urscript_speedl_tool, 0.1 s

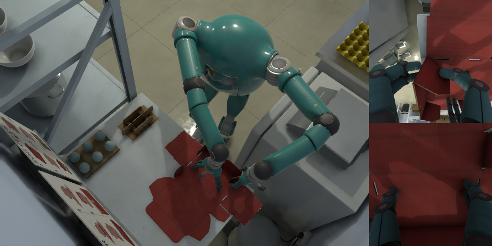R 146 1358 418, -12 99 -11, -71 -1 70, 126, tips 0 -76 146, 12 74 147, -12 75 146. L 286 1353 406, -21 97 14, -71 -6 -71, 32, tips 0 25 130, 12 -24 131, -12 -24 131. Base. Camera 1376, 3 89 45, 100 -4 0

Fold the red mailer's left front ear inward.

speedl(in_tool([0.000, 0.000, 0.000, 0.00, 0.00, 0.00]), a=5) # right
rq_move(17) # right
set_thumb([0.000, 0.000, 0.000]) # right
set_index([0.000, 0.000, 0.000]) # right
set_middle([0.000, -0.012, 0.003]) # right
speedl(in_tool([-0.063, -0.007, 0.010, 0.00, 0.00, 0.00]), a=5) # left
rq_move(204) # left
set_thumb([0.000, 0.066, -0.007]) # left
set_index([0.000, -0.045, -0.009]) # left
set_middle([0.000, -0.048, -0.008]) # left
set_base([0.000, 0.000, 0.00])
